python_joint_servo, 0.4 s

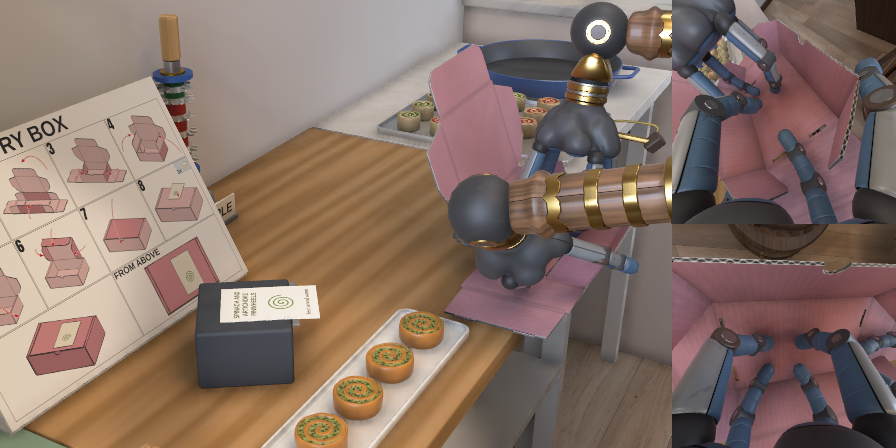R joints -19 -3 7 91 12 -84 -35, 516 -97 26, 4 21 -98, 69 70 18, 47, tips 0 -33 177, 34 0 178, 0 34 179, -35 0 179. L joints -37 0 40 73 57 -82 -13, 507 31 35, 2 -83 -56, -100 -5 4, 195, tips 0 126 171, 59 0 179, 0 -99 180, -1 0 172. Torso joints 624. Base. Camera 158 1192 647, 45 -78 -43, -87 -50 -1
right.servo_j([-0.325, -0.050, 0.126, 1.597, 0.212, -1.462, -0.615])
right.gripper.move(0.047)
right.move_thumb(0.000, -0.033, 0.177)
right.move_index(0.034, 0.000, 0.178)
right.move_middle(0.000, 0.034, 0.179)
right.move_ring(-0.035, 0.000, 0.179)
left.servo_j([-0.649, -0.004, 0.701, 1.275, 0.994, -1.433, -0.219])
left.gripper.move(0.195)
left.move_thumb(0.000, 0.126, 0.171)
left.move_index(0.059, 0.000, 0.179)
left.move_middle(0.000, -0.099, 0.180)
left.move_ring(-0.001, 0.000, 0.172)
torso.move(0.624)
base.move(0.000, 0.000, 0.000)

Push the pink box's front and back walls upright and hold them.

right.servo_j([-0.322, -0.059, 0.130, 1.579, 0.227, -1.431, -0.631])
right.gripper.move(0.069)
right.move_thumb(0.000, -0.054, 0.184)
right.move_index(0.035, 0.000, 0.179)
left.servo_j([-0.648, -0.001, 0.701, 1.275, 0.992, -1.433, -0.216])
left.gripper.move(0.163)
left.move_thumb(0.000, 0.089, 0.183)
left.move_index(0.060, 0.000, 0.179)
left.move_middle(-0.001, -0.094, 0.180)
torso.move(0.623)
